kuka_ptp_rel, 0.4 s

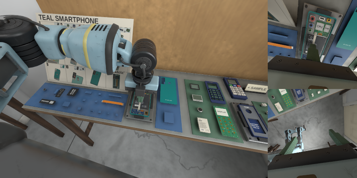R joints 63 131 -4 124 136 -93 22, 285 -408 286, 0 0 -100, 0 -100 0, 110. L joints 128 24 -99 104 -87 82 -95, 480 69 30, 1 0 -100, 10 -99 0, 0. Torso joints 321. Base. Head 16 50. Camera 214 21 415, 62 18 -77, 28 -96 0

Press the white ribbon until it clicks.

R: PTP_REL {A1 0.39, A2 0.04, A3 -0.12, A4 0.15, A5 0.08, A6 -0.11, A7 0.02}
L: PTP_REL {A1 1.42, A2 0.64, A3 1.21, A4 0.84, A5 1.44, A6 1.36, A7 1.12}
L: GRIP(22.0)
